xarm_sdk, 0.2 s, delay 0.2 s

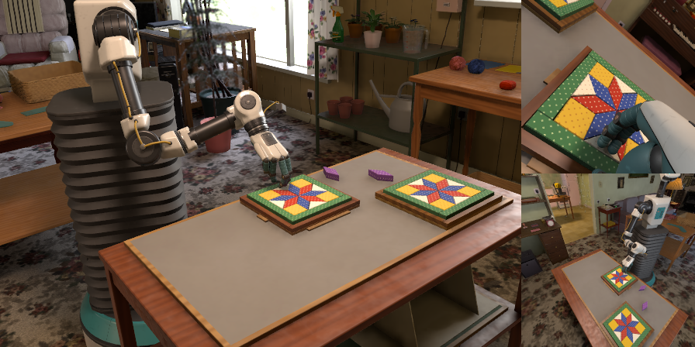R 415 -443 54, 1 0 -100, 40 -92 0, 24, tips 15 29 125, 24 67 125, 6 68 125, -10 43 56, -22 42 51. Base. Camera 135 -1716 656, 16 90 -41, 98 -20 -5
arm.set_servo_cartesian([414.8, -442.7, 54.5, 179.9, -0.3, 23.5])
arm.set_gripper_position(209)
arm.move_thumb(14.8, 28.6, 124.5)
arm.move_index(24.0, 66.9, 125.3)
arm.move_middle(6.2, 67.6, 125.2)
arm.move_ring(-9.9, 42.8, 55.5)
arm.move_little(-21.9, 41.6, 50.6)
base.move(0.0, 0.0, 0.0)

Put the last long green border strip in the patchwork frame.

arm.set_servo_cartesian([415.1, -442.7, 58.8, 179.9, -0.3, 23.5])
arm.set_gripper_position(225)
arm.move_thumb(14.8, 26.5, 124.5)
arm.move_index(24.0, 66.9, 125.4)
arm.move_middle(6.3, 66.9, 125.2)
arm.move_ring(-9.9, 41.8, 59.5)
arm.move_little(-21.9, 40.6, 54.6)
